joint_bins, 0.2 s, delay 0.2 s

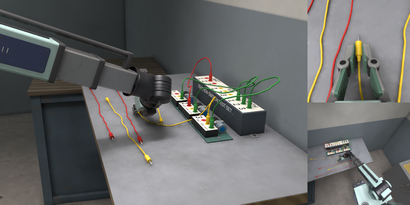R joints -13 67 89 86 59 -73 74, 598 316 18, -10 81 -57, 99 12 0, 10. Torso joints 703. Base. Camera 343 -805 478, 25 90 -35, 96 -27 0

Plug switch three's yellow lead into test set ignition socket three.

124 153 133 133 97 107 145 0 128 128 128 128
